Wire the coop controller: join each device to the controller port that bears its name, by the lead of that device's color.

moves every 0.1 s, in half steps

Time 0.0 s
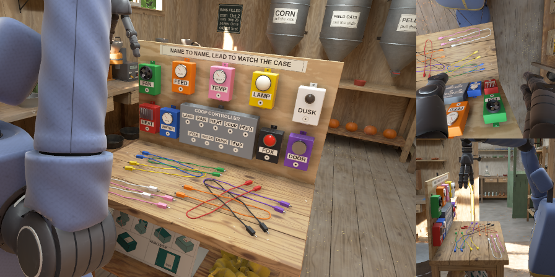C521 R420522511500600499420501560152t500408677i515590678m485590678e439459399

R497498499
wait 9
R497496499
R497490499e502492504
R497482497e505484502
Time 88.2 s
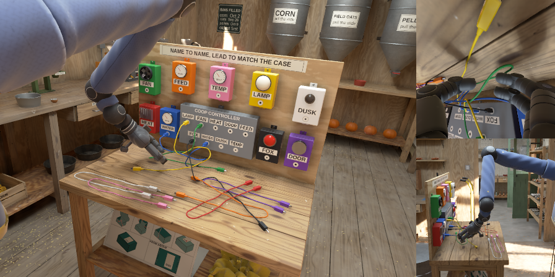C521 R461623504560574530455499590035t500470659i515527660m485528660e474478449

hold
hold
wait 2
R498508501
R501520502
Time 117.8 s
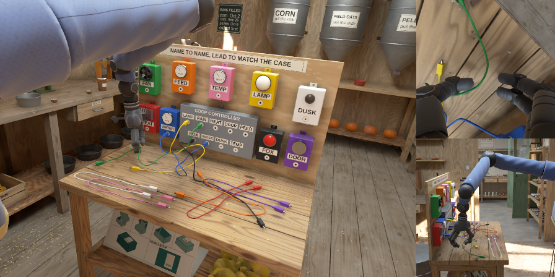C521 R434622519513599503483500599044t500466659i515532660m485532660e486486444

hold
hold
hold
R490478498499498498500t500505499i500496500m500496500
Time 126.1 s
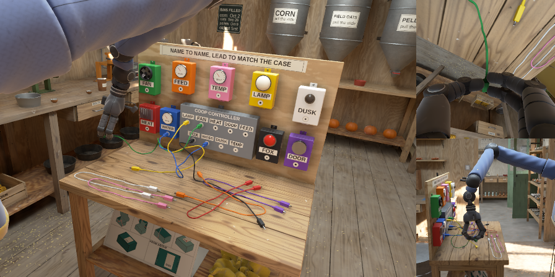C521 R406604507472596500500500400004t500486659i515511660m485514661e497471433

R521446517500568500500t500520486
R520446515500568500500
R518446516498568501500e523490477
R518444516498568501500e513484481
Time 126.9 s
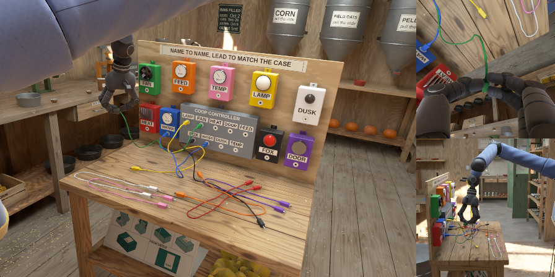C521 R416580515485596525412499452004t500486659i515511660m485514661e505465423

R518448520499568498500e476474506
R520448526499568498500e470472511
R523452538499568498500e463478521
R529460551499566498500e456486528
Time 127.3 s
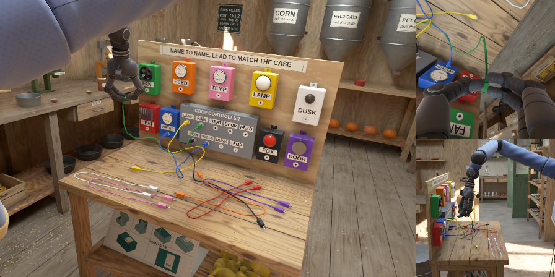C521 R422569521500596529400499502004t500486659i515511660m485514661e498459425

R531476560499556498500e456498533
R531490565500542500500e461508535
R524500553500526500500
R516504537501514497500t500519487i500485491m500481489
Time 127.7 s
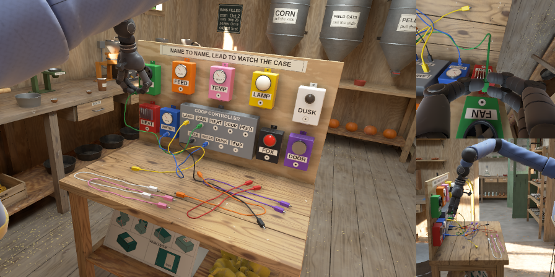C521 R429566534508596526406499534004t500486659i515511660m485514661e490459431

R506502519
Rt500516490i500487493m500483491
Rt500514491i500489494m500485492
hold
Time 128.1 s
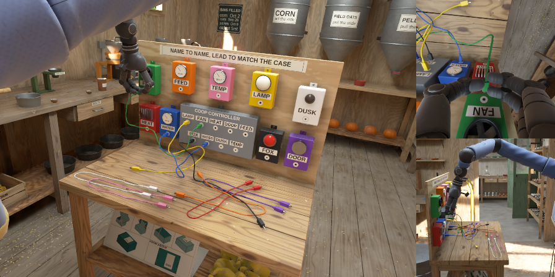C521 R430567537510596526407500537004t500486659i515511661m485514662e489459433

hold
hold
hold
R496498500
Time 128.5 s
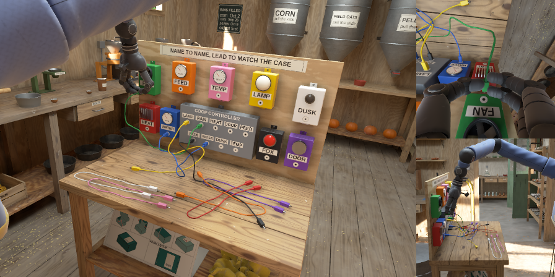C521 R430567537510596527407500537004t500486659i515511661m485514662e489459433

hold
hold
hold
R500496504500502500500
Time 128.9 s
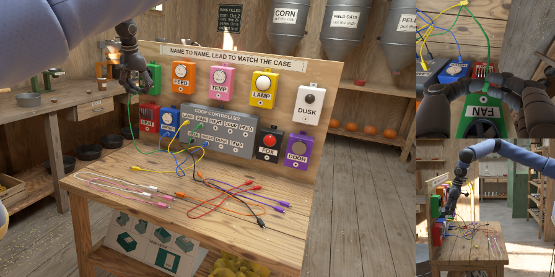C521 R430567537510596527407500537004t500486659i515511661m485514662e489459433

R500494511502502499500
R501492513502502499500
R500492511
R500494509
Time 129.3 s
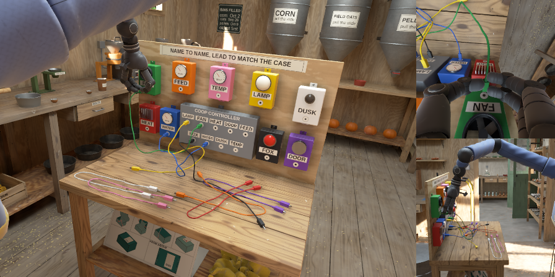C521 R431566540511596527408500539004t500486659i515511661m485514662e488459434

R501498508
R501498508
R501498508
R501498506
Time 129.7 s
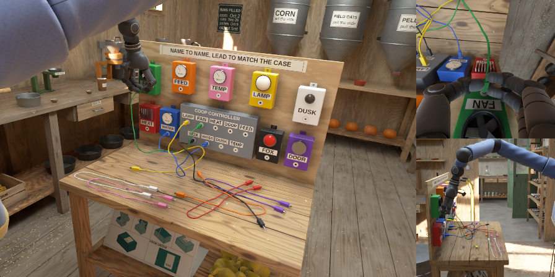C521 R432566542511596527408500538004t500486659i515511661m485514662e487460434

R501498506
Rt500515490i500487492m500484490
Rt500517489i500486492m500482490
Rt500519487i500485490m500481488
Ri500484490m500480488
R499498503
R500498504
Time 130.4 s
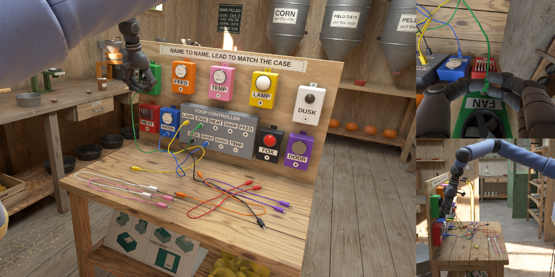C521 R432566542511596527408500538004t500486659i515511661m485514662e487460435

R501498506
hold
hold
hold
R501498508
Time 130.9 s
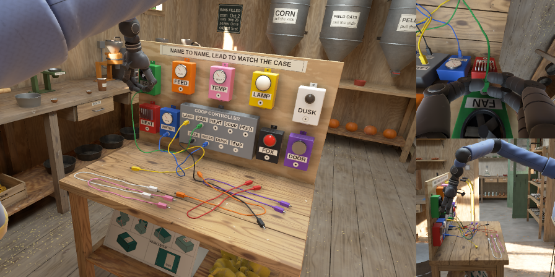C521 R432566543511596527408500538004t500486659i515511661m485514662e487460435

R503498512
R504498514
R504498514
R504498514502500499500
